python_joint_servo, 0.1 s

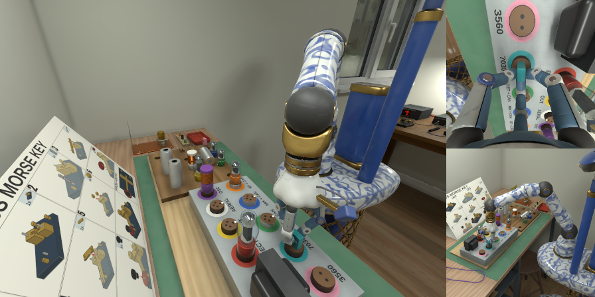R joints -26 28 15 86 -3 65 67, 453 318 100, -1 8 -100, 89 -45 -5, 4, tips 0 -12 146, 10 8 146, -5 4 143. Torso joints 578. Base. Camera 704 531 434, -36 -83 -44, -92 39 1
arm.servo_j([-0.459, 0.485, 0.260, 1.502, -0.054, 1.128, 1.176])
arm.gripper.move(0.004)
arm.move_thumb(0.000, -0.012, 0.146)
arm.move_index(0.010, 0.008, 0.146)
arm.move_middle(-0.005, 0.004, 0.143)
torso.move(0.578)
base.move(0.000, 0.000, 0.000)

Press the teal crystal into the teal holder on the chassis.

arm.servo_j([-0.462, 0.511, 0.262, 1.508, -0.058, 1.107, 1.174])
arm.gripper.move(0.033)
arm.move_thumb(0.000, 0.017, 0.125)
arm.move_index(-0.025, -0.014, 0.113)
arm.move_middle(0.023, -0.014, 0.116)
torso.move(0.577)
